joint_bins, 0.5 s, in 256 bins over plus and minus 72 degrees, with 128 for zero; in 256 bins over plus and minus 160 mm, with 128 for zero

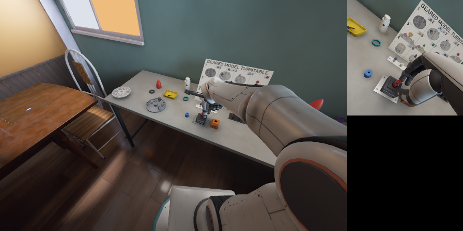R joints -6 -7 126 -41 37 41, 563 10 91, 0 0 -100, 93 -37 0, 19, tips 21 46 177, 33 87 178, 9 86 178, -14 57 94, -30 55 85. Torso joints 369. Camera 20 163 635, 68 6 -73, 8 -100 0

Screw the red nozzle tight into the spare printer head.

128 130 126 128 128 128 37 128 128 128 128 130 129 128 128 128 128 128 128 128 128 128 128
